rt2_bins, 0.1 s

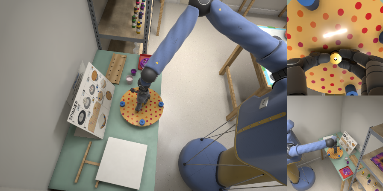R 758 10 65, 0 0 -100, -5 -100 0, 17, tips 0 -22 158, 15 18 159, -15 17 159. Base. Camera 599 550 1114, 14 -50 -85, -93 -37 6

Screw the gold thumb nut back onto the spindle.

0 128 128 128 128 128 88 251 128 128 128 128 128 128 128 128 128 128 128 128
